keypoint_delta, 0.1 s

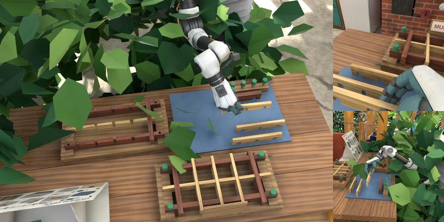R 240 1074 713, 54 84 6, 12 0 -99, 5, tips 15 38 124, 24 58 125, 6 58 125, -9 40 59, -21 40 53. Base. Camera 1172, -3 84 54, 100 4 0

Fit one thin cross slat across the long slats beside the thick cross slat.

R476478504504498486500499495t501517494i499492497m499492496r500501499l500500499 B500500500
